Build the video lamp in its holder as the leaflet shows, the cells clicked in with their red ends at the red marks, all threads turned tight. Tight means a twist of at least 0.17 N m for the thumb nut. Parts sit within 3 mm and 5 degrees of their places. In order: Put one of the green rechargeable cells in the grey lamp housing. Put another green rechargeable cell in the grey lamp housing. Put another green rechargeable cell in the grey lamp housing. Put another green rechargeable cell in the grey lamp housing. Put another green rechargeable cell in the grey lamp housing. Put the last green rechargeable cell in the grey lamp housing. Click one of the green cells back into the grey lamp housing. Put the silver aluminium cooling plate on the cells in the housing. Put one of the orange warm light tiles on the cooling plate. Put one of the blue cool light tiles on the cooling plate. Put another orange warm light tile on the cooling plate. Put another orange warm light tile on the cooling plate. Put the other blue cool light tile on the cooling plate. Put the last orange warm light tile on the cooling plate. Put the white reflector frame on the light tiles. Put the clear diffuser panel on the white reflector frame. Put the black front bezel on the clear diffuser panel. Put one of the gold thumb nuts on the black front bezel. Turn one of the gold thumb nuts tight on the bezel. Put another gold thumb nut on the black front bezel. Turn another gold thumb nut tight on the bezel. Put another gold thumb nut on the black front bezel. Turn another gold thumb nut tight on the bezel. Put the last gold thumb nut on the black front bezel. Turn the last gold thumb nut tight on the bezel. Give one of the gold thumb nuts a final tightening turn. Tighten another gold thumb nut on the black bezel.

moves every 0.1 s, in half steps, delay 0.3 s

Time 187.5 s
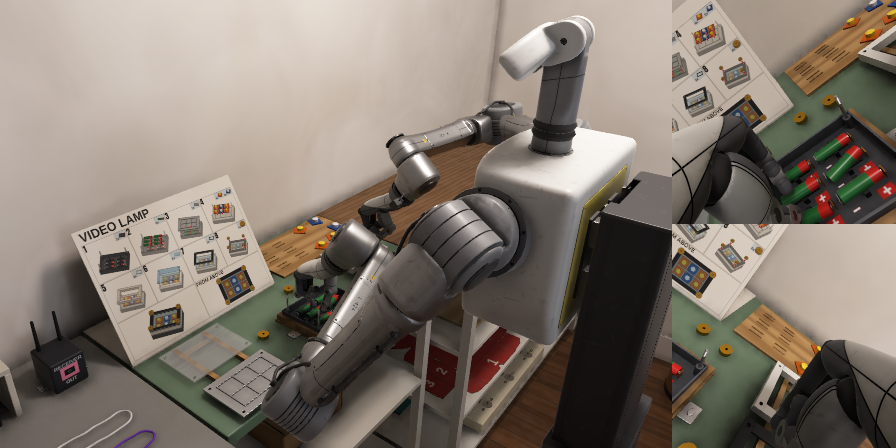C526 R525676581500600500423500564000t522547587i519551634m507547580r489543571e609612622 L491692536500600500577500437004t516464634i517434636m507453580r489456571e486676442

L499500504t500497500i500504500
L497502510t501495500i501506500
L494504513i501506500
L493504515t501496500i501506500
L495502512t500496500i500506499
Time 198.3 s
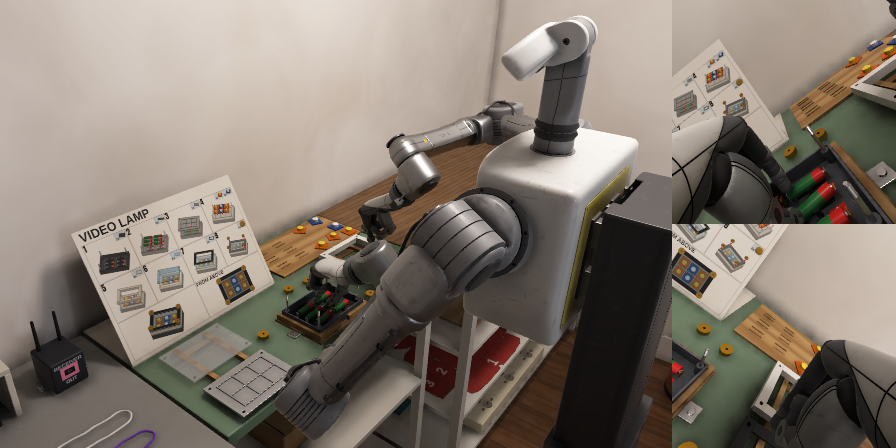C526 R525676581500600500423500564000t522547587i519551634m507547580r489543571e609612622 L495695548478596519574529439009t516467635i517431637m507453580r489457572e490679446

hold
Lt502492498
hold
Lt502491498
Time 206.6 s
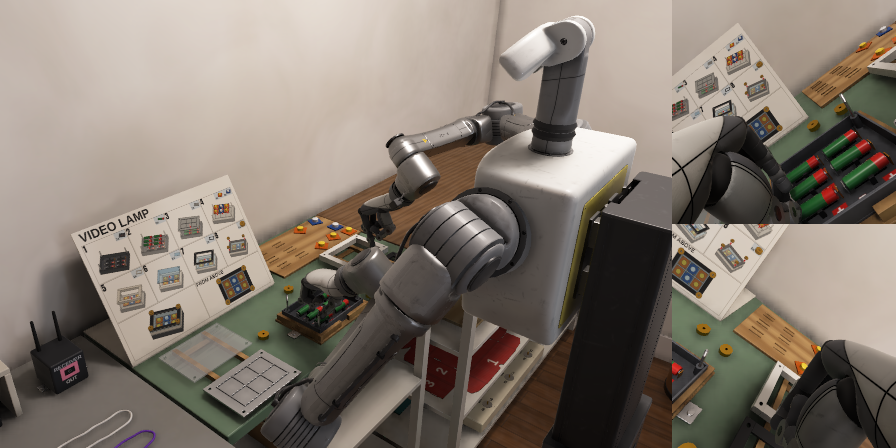C526 R525676581500600500423500564000t522547587i519551634m507547580r489543571e609612622 L492692531482597516575524438005t516463634i516431636m507453580r489457572e487678430

R517496530 L501458498e486490522
R526496550 L500448497e482488527
R534496568 L495454488498500499500e484488513
R539496578 L485466474497500497500e484486491
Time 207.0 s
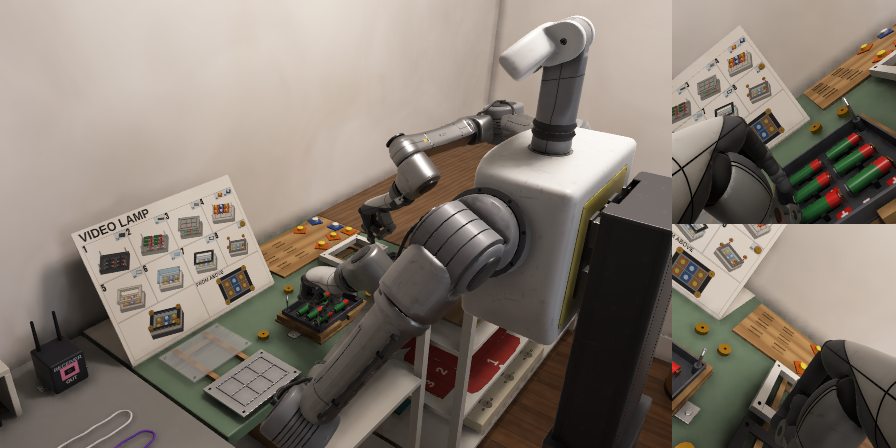C526 R526676583500600500423500564000t522547587i519551634m507547580r489543571e613610623 L491689531482597516575524438006t516464634i516431636m507453580r489457572e486677432

R542494580 L464482446494500495500e477480449
R539494578 L446494421492500491500e474470410
R534494568 L433498399491498489500e473456383
R530494557 L427498394491498489500e506474377
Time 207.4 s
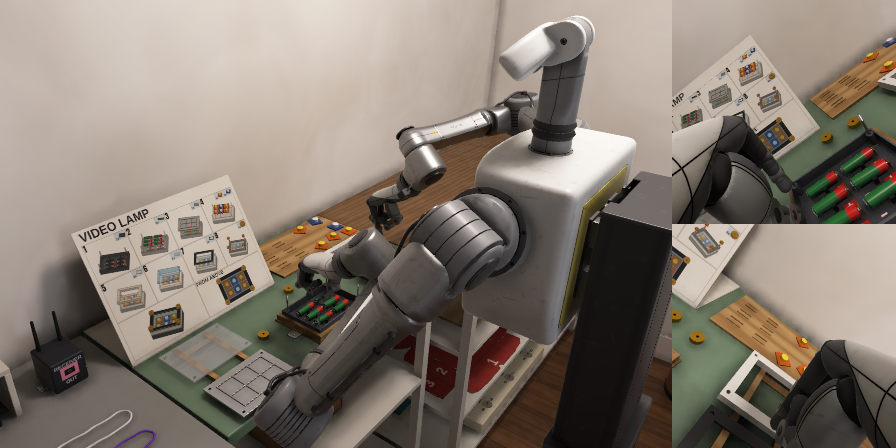C526 R533676598500600500423500564000t522547587i519551634m507547580r489543571e629602623 L489680528483597515575522438006t516464634i516431636m507453580r489457572e482674429

R520496538 L429502398491500489500e587540406
R512498520 L433508399491500489500e627574439
L439520404491498492500e593542445
L446526418491498495500e540496437
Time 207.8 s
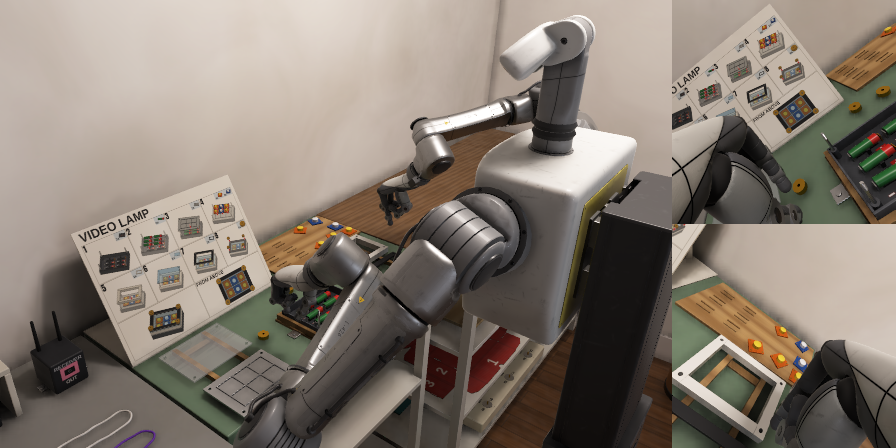C526 R540675612500600500423500564000t522547587i519551634m507547580r489543571e640596621 L475680507491599508576512437006t516464634i516431636m507453580r489457572e487672406

R498498499 L460524442493498496500
L477518468
L492508488
L500502494
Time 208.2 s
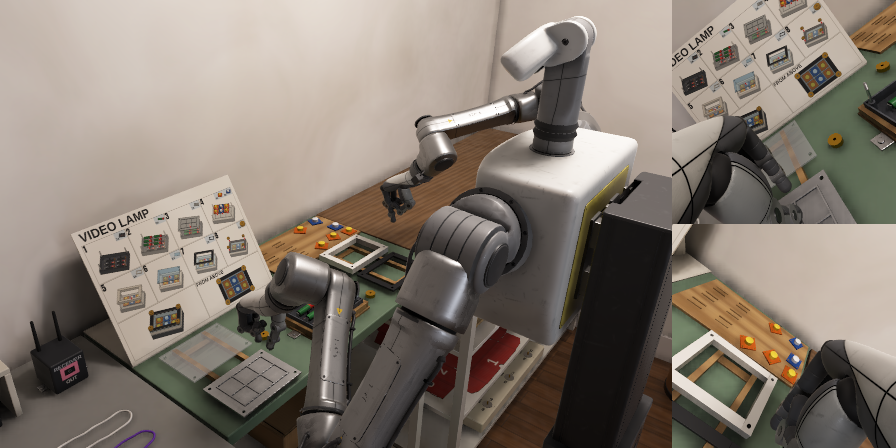C526 R541675614500600500423500564000t522547587i519551634m507547580r489543571e640596621 L463684488498600502577503436006t516464634i516431636m507453580r489457572e500675393

L501498498500500500500
hold
hold
L501500498
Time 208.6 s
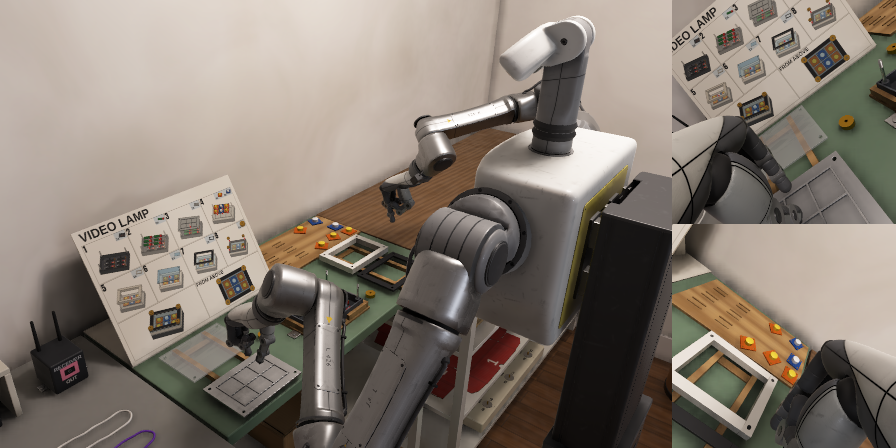C526 R541675614500600500423500564000t522547587i519551634m507547580r489543571e640596621 L461686486499600501577502437006t516464634i516431636m507453580r489457572e500674391

Lt499506502i500491501m499499503
Lt495527503i499466499m498492517r499498511
Lt492551496i503442489m497462538r498481537
Lt492562482i506439478m500427534r497436547
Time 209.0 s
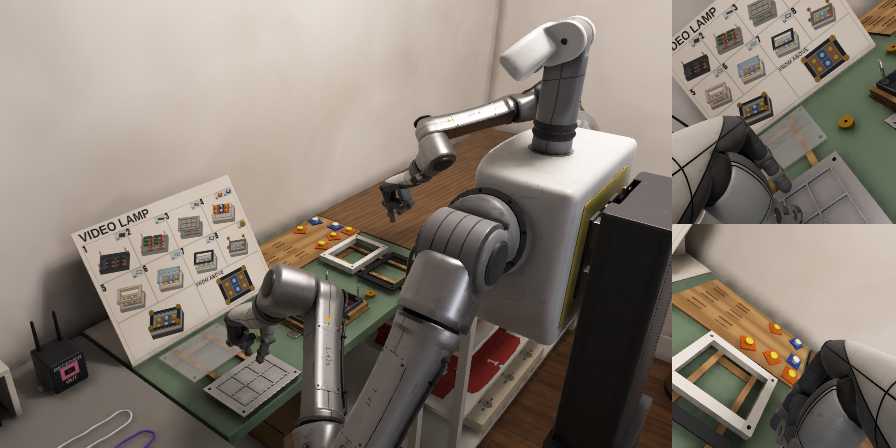C526 R541675614500600500423500564000t522547587i519551634m507547580r489543571e640596621 L461686486499600501577502437008t516465635i516429637m507453581r489457572e500674392

Lt494548479i507458478m501418511r498412526
Li505482486r502428500
Li503495494m501475491r503465489
Lm500492496r502484491
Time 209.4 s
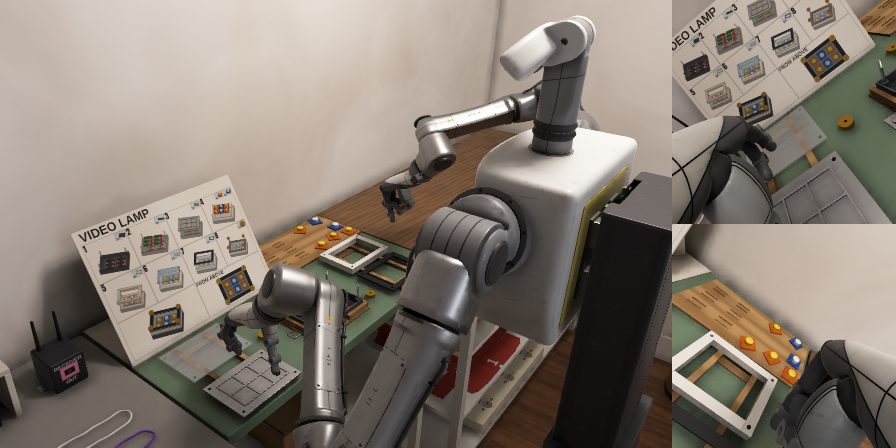C526 R541675614500600500423500564000t522547587i519551634m507547580r489543571e640596621 L461686486499600501577502437104t507523626i522361618m505383622r486398623e500674392

Lt500504495
Ri500501500 Li500500499
Rt500501508i499509502 Li500501499
Rt496492531i497529505
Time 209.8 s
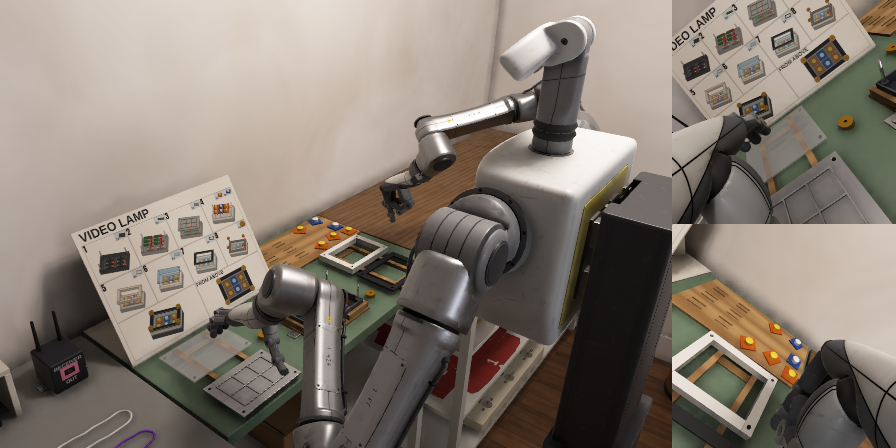C526 R541675614500600500423500564000t522547587i519551634m507547580r489543571e640596621 L461686486499600501577502437104t506538617i525356613m506358613r489358609e500674392

Rt490467546i496547504
Rt488448536i499551498 Li500501500
Rt491454515i500534495
Rt496473499i501517496
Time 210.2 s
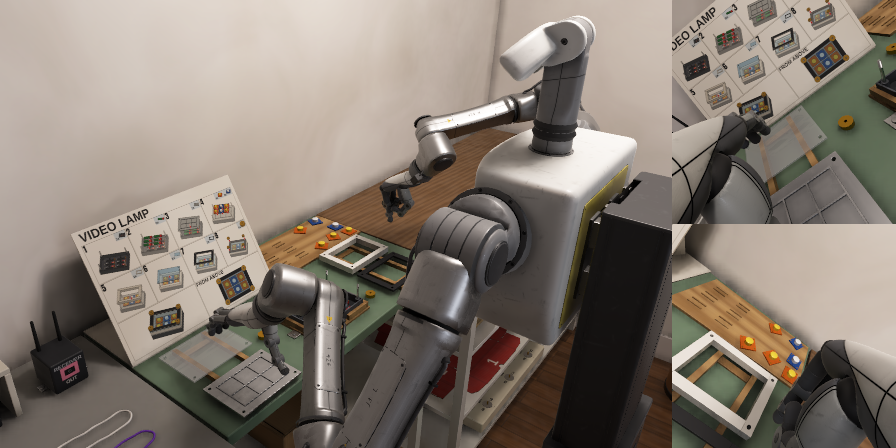C526 R541675614500600500423500564008t518539619i516578639m507547580r489543571e640596621 L461686486499600501577502437104t506539615i525357612m506358613r489357608e500674392

hold
Rt499496499
Ri500503499 Li500502502m500502502r500502502
Lt500497502i500505505m500505505r500505505
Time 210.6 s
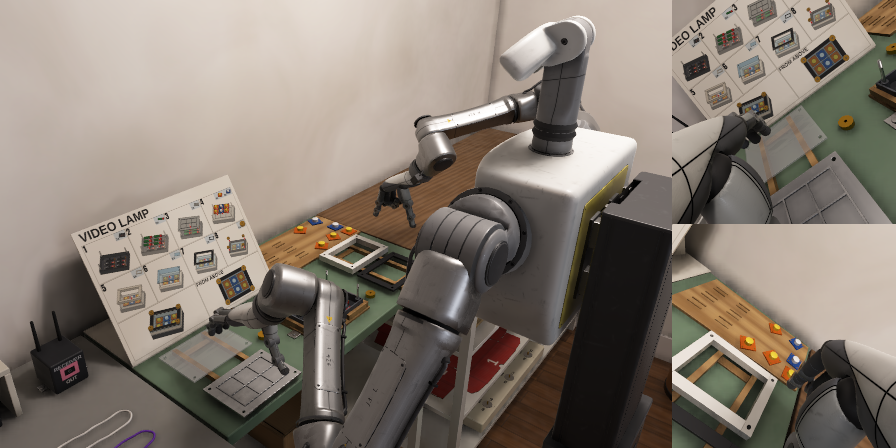C526 R541675614500600500423500564070t509492633i516609635m507547580r489543571e640596621 L461686486499600501577502437104t506539615i525358612m506358613r489357608e500674392

Lt501493505i500508508m500508508r500508508
Lt501492508i500510509m500510509r500510509
Lt501488509i500511509m500511509r500511509
Lt500492506i500504502m500503501r500506504
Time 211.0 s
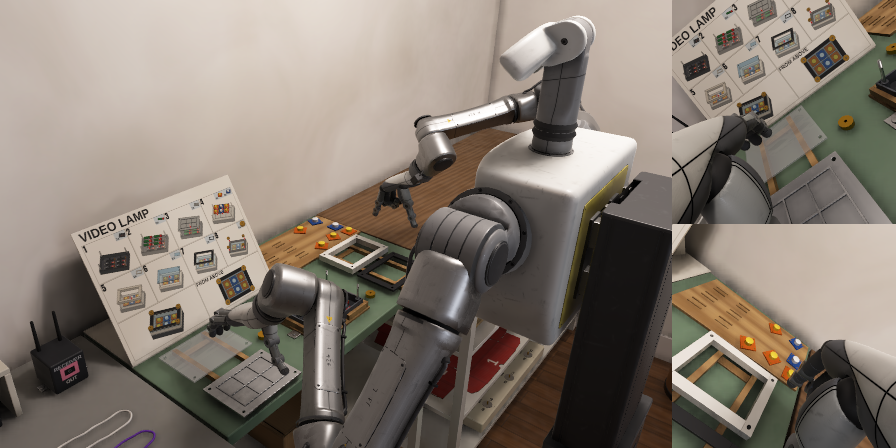C526 R541675614500600500423500564072t509490633i516610635m507547580r489543571e640596621 L461686486499600501577502437104t506536617i525363617m506362618r489362613e500674392

Lt499485507i500509504m500505501r500504503
Lt500502500i500502502m500502502
Lt500502499
Lt500504498
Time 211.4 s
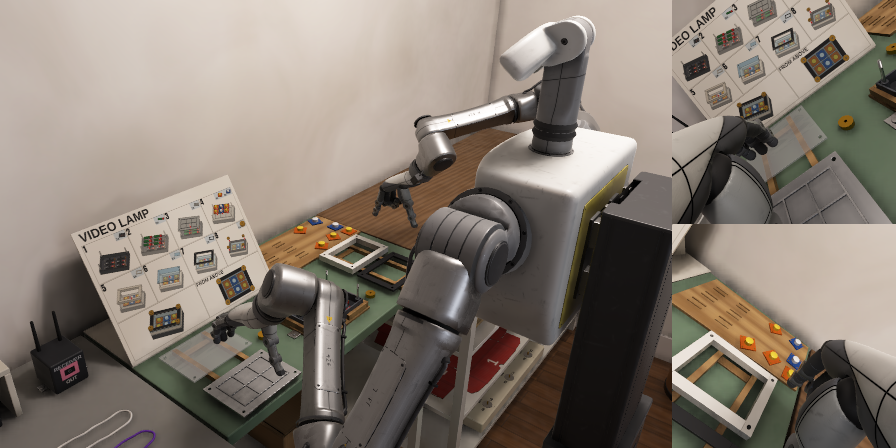C526 R541675614500600500423500564072t509490633i516610635m507547580r489543571e640596621 L461686486499600501577502437104t507523627i525373624m506371623r489372621e500674392

Lt499495502i500505502m500503501
Lt499478507i500513505m500508502
L501500498t500501499i500499499m500499500
L503504497
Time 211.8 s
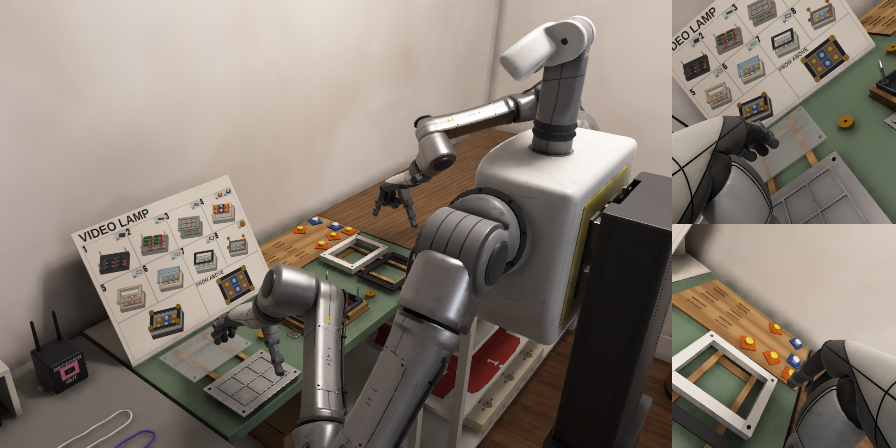C526 R541675614500600500423500564072t509490633i516610635m507547580r489543571e640596621 L461686486499600501577502437104t507524627i525375627m506374627r489373622e500674392

L503512497
L501524498i500497499
L501532498
L501528498
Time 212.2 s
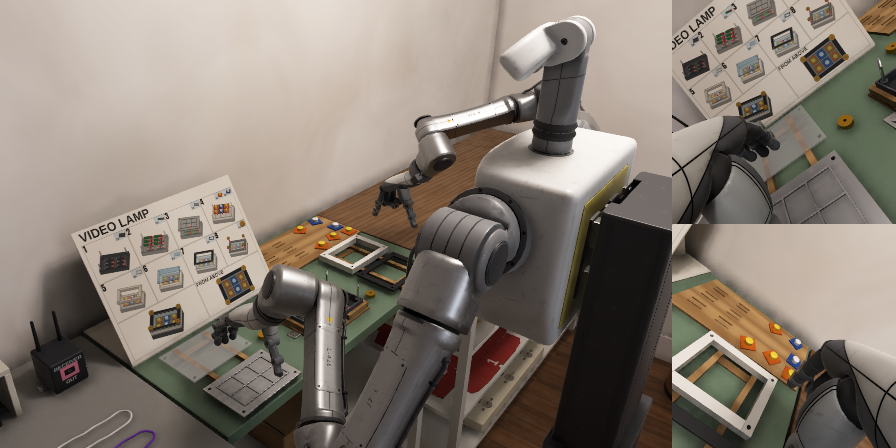C526 R541675614500600500423500564072t509490633i516610635m507547580r489543571e640596621 L461687486499600501577502437104t507523627i525375626m506373627r489373622e501675391

L503520497
L503510500502500501500
L501502498
hold
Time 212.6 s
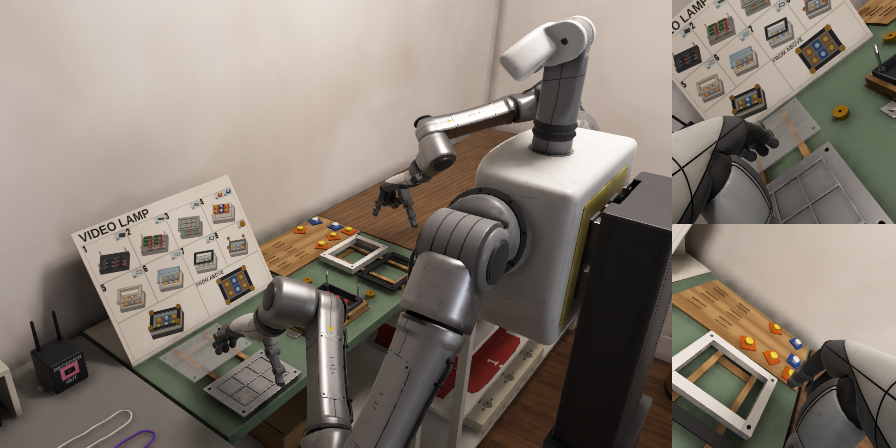C526 R541675614500600500423500564072t509490633i516610635m507547580r489543571e640596621 L461693486499600501577502437104t507524626i525373626m506373627r489373622e504676390

hold
L501506498t500498500i500502501m500503501r500501501
L500516500t501495502i500505504m500506504r500505503
L500528500t501495502r500505503
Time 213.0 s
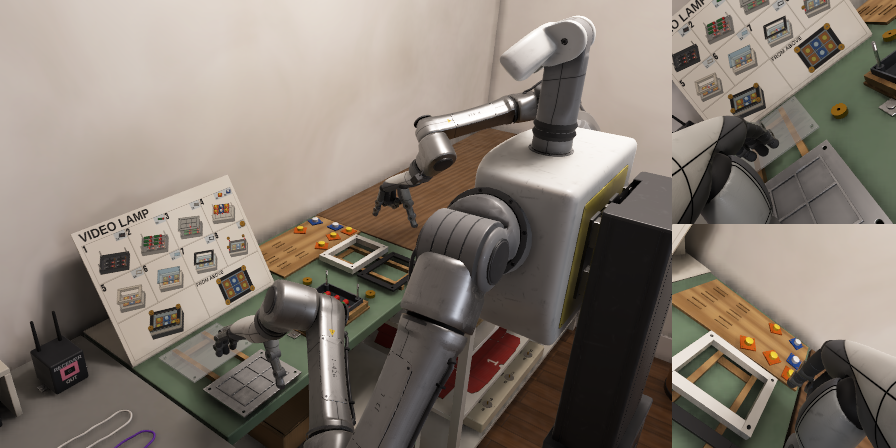C526 R541675614500600500423500564072t509490633i516610635m507547580r489543571e640596621 L462694486498600501577502437104t507524626i525373626m506373627r489373622e505676390

L501534498t501495502i500505503m500505503r500505503
L501530498t500497501i500505502m500503502r500504503
L500522497i500503502
L501512498t500501499i501500500m501500500
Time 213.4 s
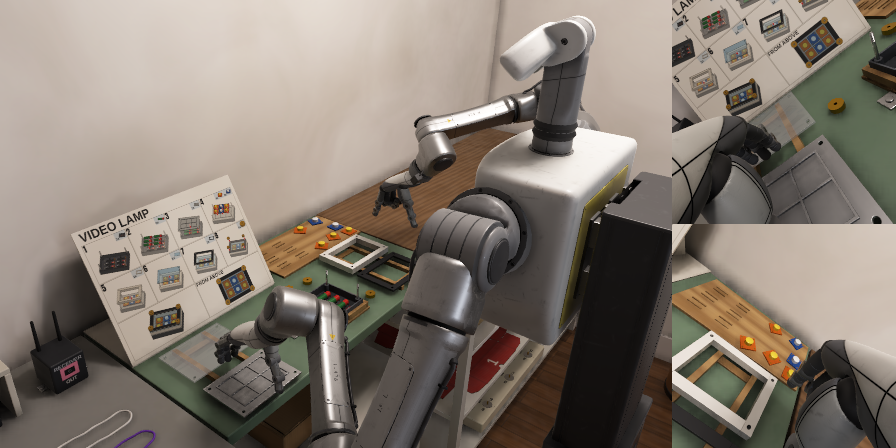C526 R541675614500600500423500564072t509490633i516610635m507547580r489543571e640596621 L461699486498600501577502437104t508519628i525378630m506379631r489378626e508677389

Lt500492502i500505502m500504501
Lt500500501i500501500m500501500
Lt500498501i500502501m500501500r500502501
Lt499491502i500505501m500502500r500505503
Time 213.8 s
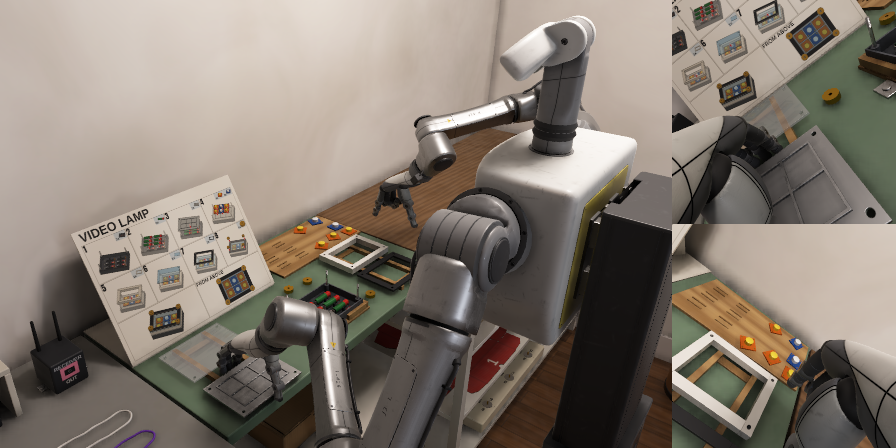C526 R541675614500600500423500564072t509490633i516610635m507547580r489543571e640596621 L461702486498600501577502437104t508516629i525382631m507381632r489381628e509678389

Lt500481504i499511504m500506502
L501496498t499483503r500505502
Lt499485503i499512504m500505502
L500496497t499484503m500506501
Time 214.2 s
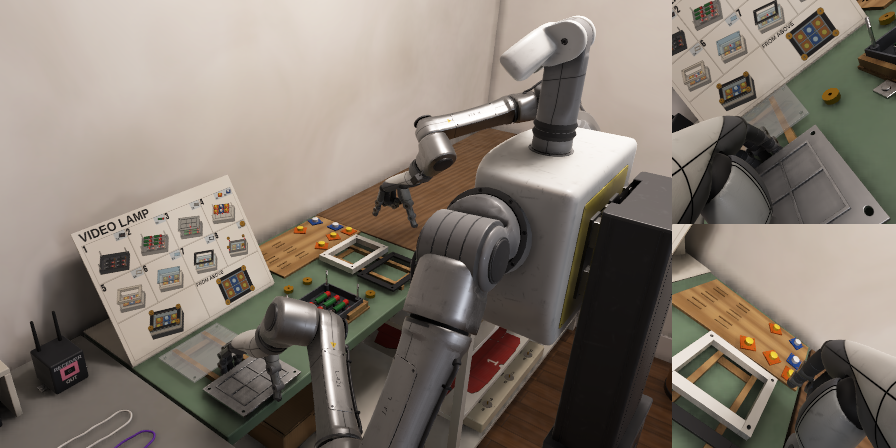C526 R541675614500600500423500564072t509490633i516610635m507547580r489543571e640596621 L461702486498600501577502437104t509512631i525384632m506384632r489384630e509678389

L500486497t499484503
L501478498t499484502
L501482498t499483503m500505501
L501490498t499484502
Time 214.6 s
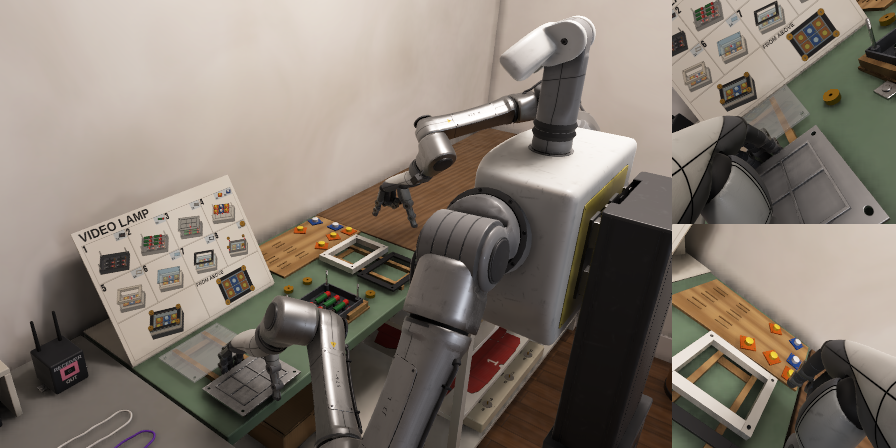C526 R541675614500600500423500564072t509490633i516610635m507547580r489543571e640596621 L461701486498600502577502437104t509512631i525384633m506385633r489384630e509677389

Lt498484502
Lt498484502
Rt501503501i500498501 L501494498t498484502i500513503
Rt501507501i500495501 L501482498t498484502
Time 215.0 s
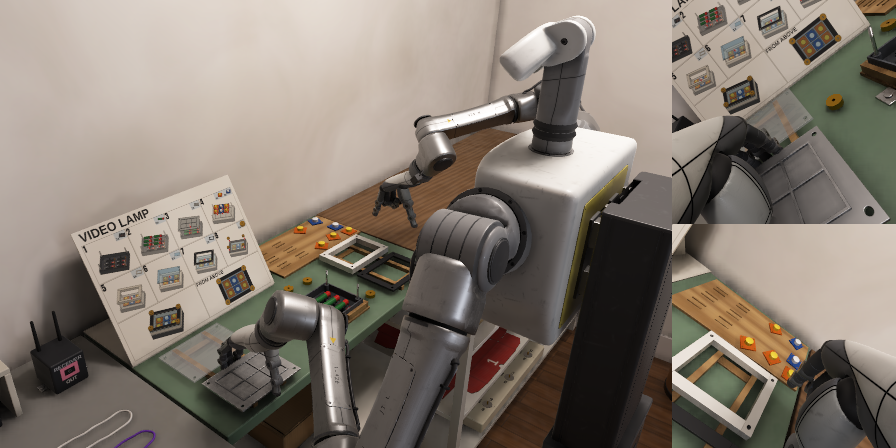C526 R541675614500600500423500564072t509490633i516610635m507547580r489543571e640596621 L461699486498600501577502437104t509511631i525384633m506384634r489384630e508677389

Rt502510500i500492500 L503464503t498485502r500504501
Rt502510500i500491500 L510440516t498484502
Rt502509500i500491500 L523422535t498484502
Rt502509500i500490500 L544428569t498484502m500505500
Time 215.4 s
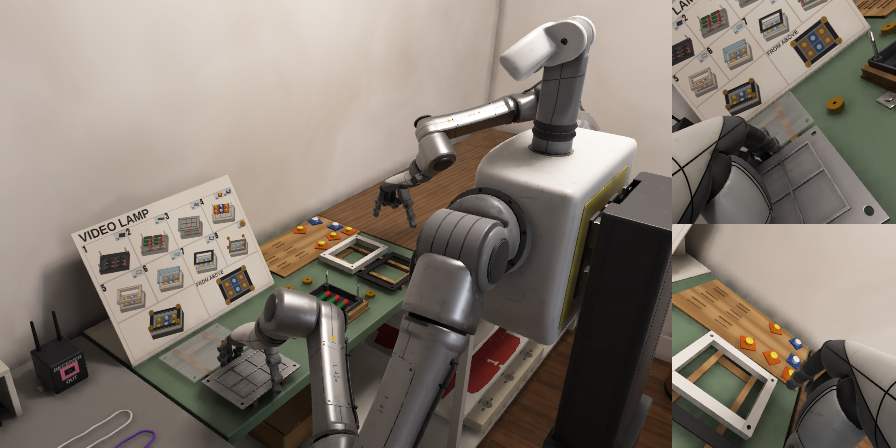C526 R541675614500600500423500564062t510498634i516604636m507547580r489543571e640596621 L462696486498600502577502437104t509511631i525384633m507384634r489384630e506677390

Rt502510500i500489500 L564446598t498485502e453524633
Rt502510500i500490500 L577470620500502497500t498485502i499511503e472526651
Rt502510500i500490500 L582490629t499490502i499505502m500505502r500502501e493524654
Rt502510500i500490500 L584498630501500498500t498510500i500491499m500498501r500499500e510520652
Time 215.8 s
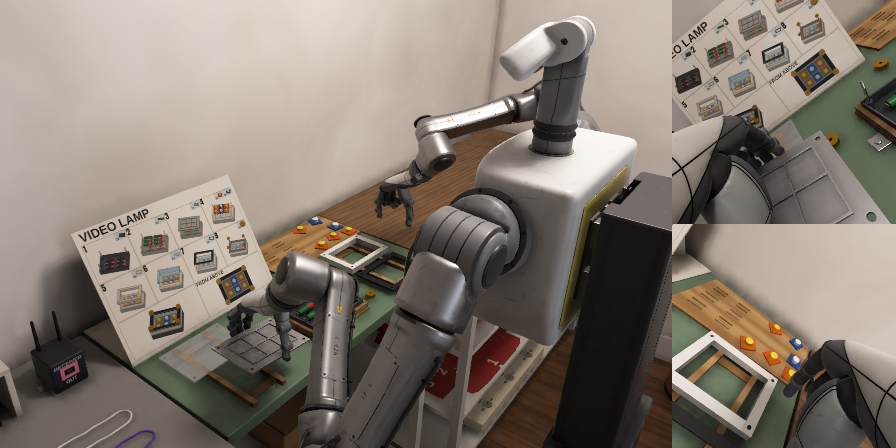C526 R541675614500600500423500564043t512509634i517591636m507547580r489543571e640596621 L470682500498600502578503437095t510502633i525394635m506388634r489387631e497680409

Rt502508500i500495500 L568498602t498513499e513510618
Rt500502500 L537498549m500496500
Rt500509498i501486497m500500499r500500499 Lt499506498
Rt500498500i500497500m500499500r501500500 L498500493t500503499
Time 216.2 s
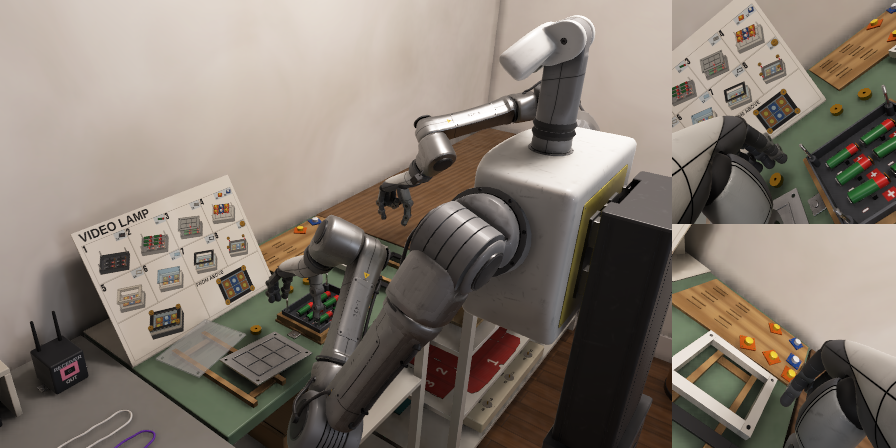C526 R541675614500600500423500564026t514522634i517580636m507547580r489543571e640596621 L486681526499600502578502437101t509505634i525389635m506388635r489387631e497684439

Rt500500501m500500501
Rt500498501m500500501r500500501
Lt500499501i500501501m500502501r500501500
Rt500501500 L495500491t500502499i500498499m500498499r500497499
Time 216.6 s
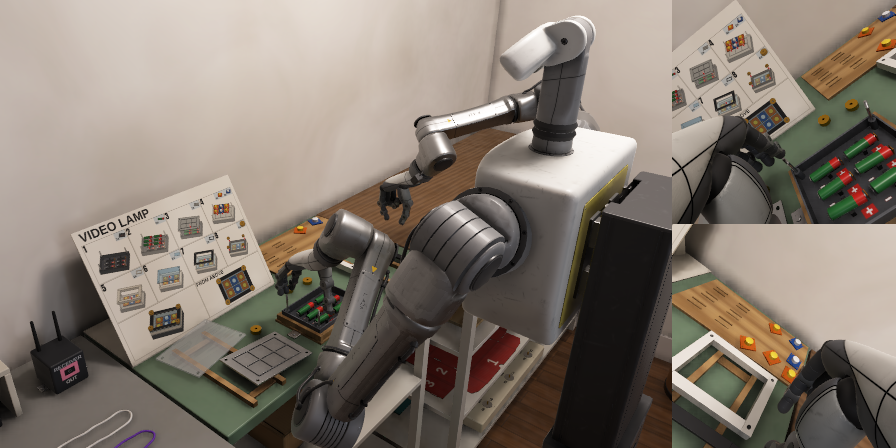C526 R541675614500600500423500564021t514523634i517575635m507547580r490543571e640596621 L487681527499600502577502437104t509511632i525387635m507386635r489387631e498684441

L485502480t499505497i500495497m500494497r500494497
L464516459499502502500t499507496i500489495m500492496r500492496
L442532435i500489495m500495497
L429542422499502502500i500491495
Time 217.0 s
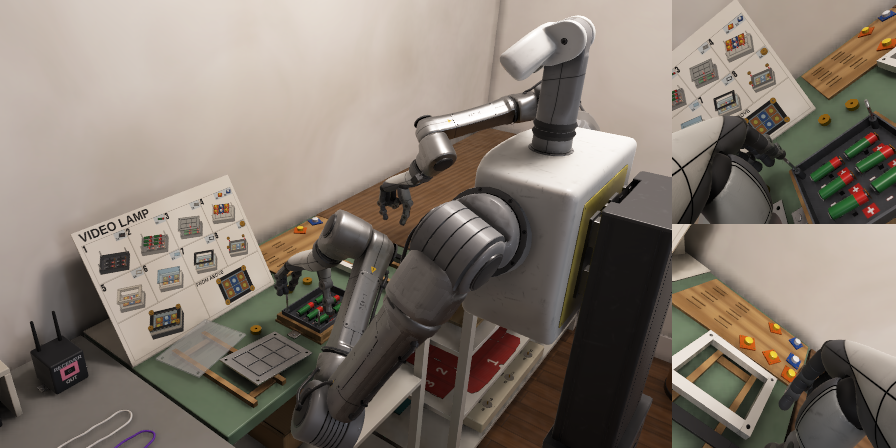C526 R541675614500600500423500564021t514524634i517577636m507547580r489543572e641596621 L486681526499600502577502437104t509512632i525388635m507385634r489384630e497684439

L429546420499504502500e493480384
L442538435e493478408
L462526458
L483512480499500502500i501496497
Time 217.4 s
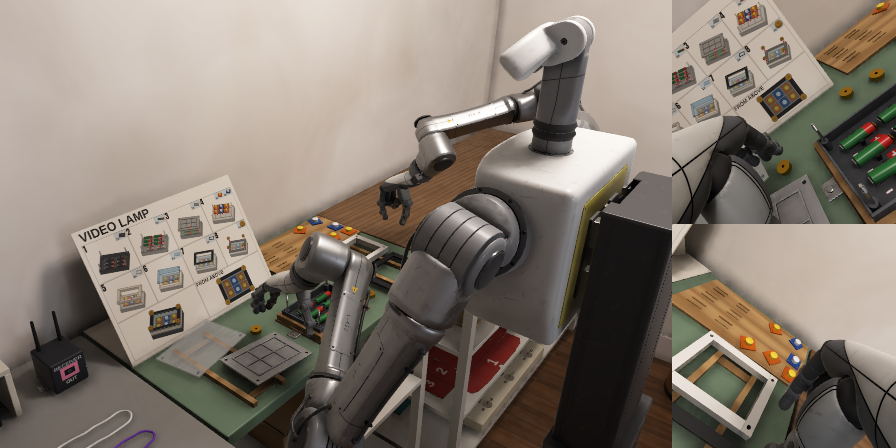C526 R541675614500600500423500564021t514524634i517577636m507547580r489543572e640596621 L472690512498600500576502435104t508518629i524381632m507380631r489379627e496681417

L496504492i501496497
Li501496497
Li500496497
Lt500498501i500500499m500502501r500502501
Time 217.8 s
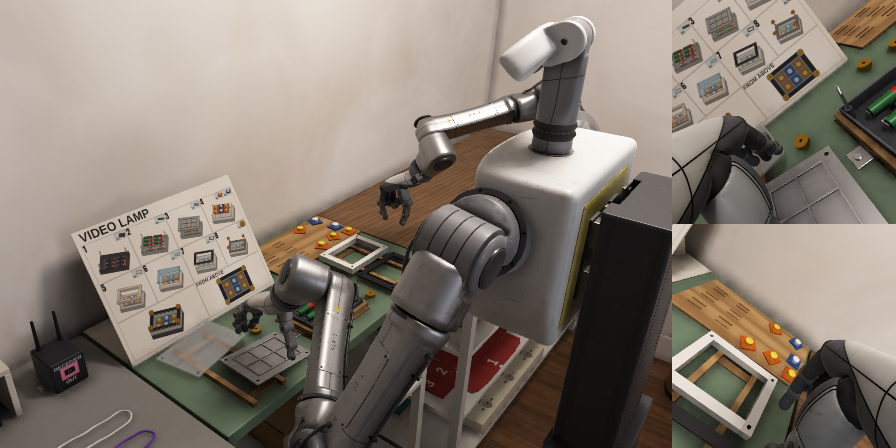C526 R541675614500600500423500564021t514524634i517577636m507547580r489543572e641596621 L467693506498600500575501434104t508518629i525381632m507380631r489379627e496679409

L500502497i500500499
L500506497i500499499
L500516497
L500526497501500498500
L500530497
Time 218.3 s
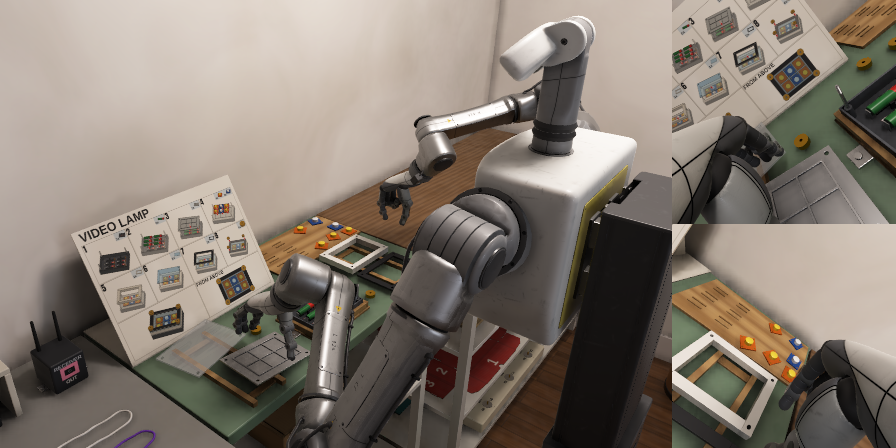C526 R541675614500600500423500564021t514524634i517577636m507547580r489543572e640596621 L467694506498600500575502434104t508516629i524385634m507381632r489381628e496679409

L500532497
L500526497
L500516497
L503508497i501496497
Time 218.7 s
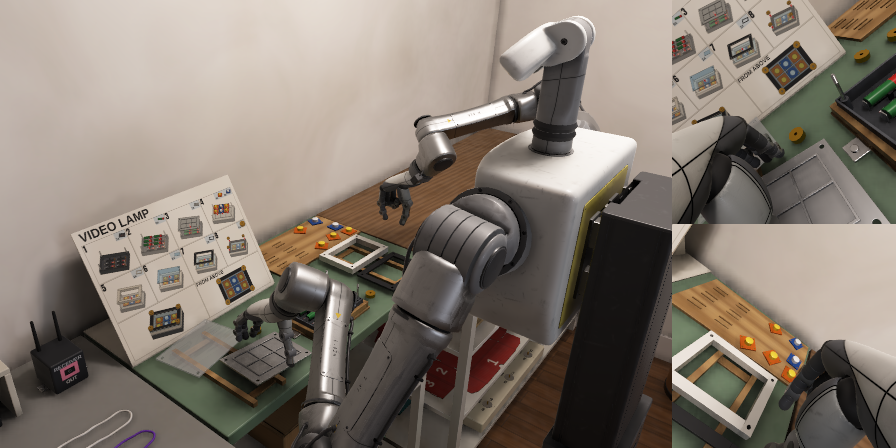C526 R541675614500600500423500564021t514524634i517577636m507547580r489543572e640596621 L467699506499600500575501434104t508516630i524386634m507382632r489381628e499680407

Li501495496
Li501495495
Li500498496
Li500499500
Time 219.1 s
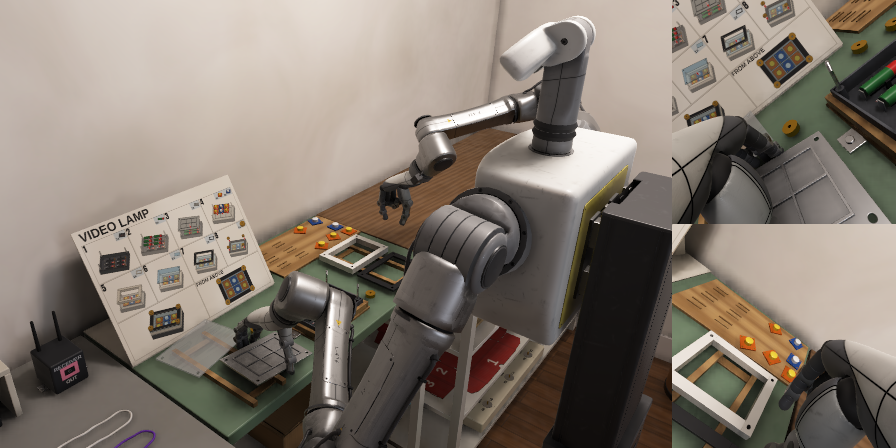C526 R541675614500600500423500564021t514524634i517577636m507547580r489543572e640596621 L467703506498600500575501434104t508516629i525383633m507382632r489381628e500681406

Lt500496503i500504504m500504503r500504502
L500498497i500507505m500505503r500504503
Lt500497502i500505503r500504503
Lt500495502i500502501m500502500r499504502
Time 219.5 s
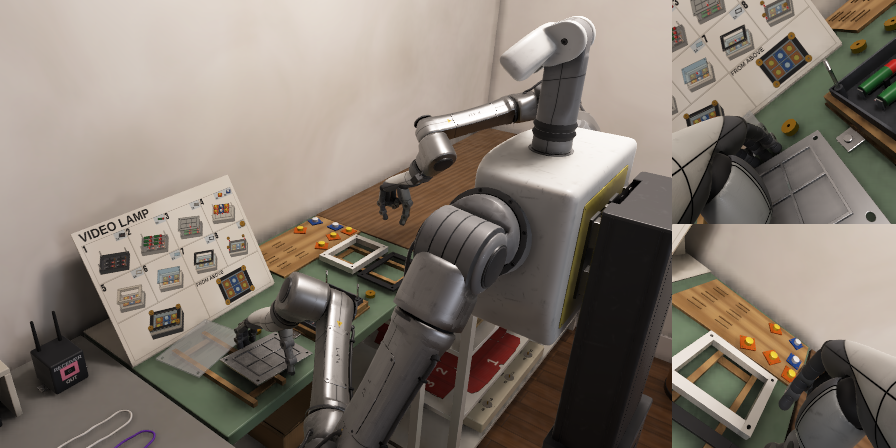C526 R541675614500600500423500564021t514524634i517577636m507547580r489543572e640596621 L467703506498600500575501434104t508516630i525380630m507381632r489381628e501681406

Lt500487503i499506501m500503500r499505501
Lt500480504i499509502m500505500r500504501
Lt500481504r500503501
Lt500478504i500511503m500506501
